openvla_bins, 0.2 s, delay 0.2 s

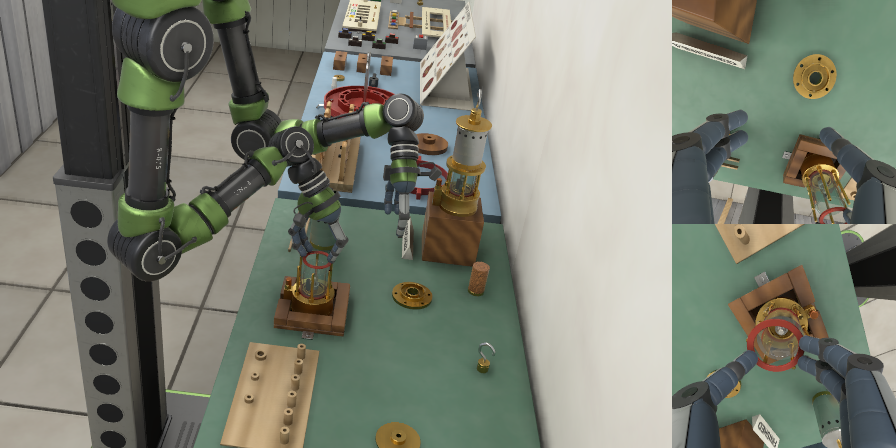R -42 56 1571, -8 84 54, -90 -29 33, 42, tips 0 -36 145, 12 24 147, -12 21 147. L 136 -11 1673, -8 84 54, 10 54 -83, 74, tips 0 46 145, 12 -45 147, -12 -45 146. Base. Camera 1901, 8 -84 -54

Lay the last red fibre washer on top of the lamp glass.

126 126 128 129 128 129 55 128 128 128 128 128 128 128 128 128 128 128 128 128 128 128 152 128 128 128 128 128 128 128 128 128 128 128 128
